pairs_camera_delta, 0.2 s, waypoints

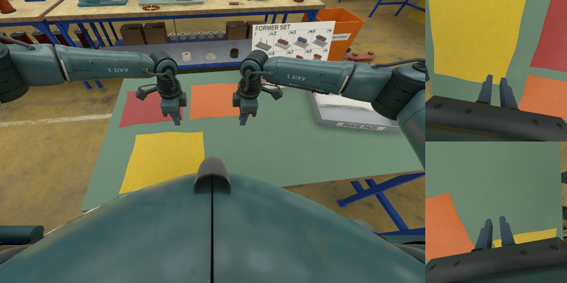R 110 -80 594, 0 57 82, 1 82 -57, 16. L -128 -80 593, 1 57 82, -1 -82 57, 16. Base. Head 0 55. Camera 1419, 0 -57 -82

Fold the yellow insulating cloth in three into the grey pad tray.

R: position x=+0 y=+0 z=+0 | L: position x=+0 y=+0 z=+0 | base forward=-9 left=+29 turn_left=+0.3 | head pan=+0.1 tilt=+0.0
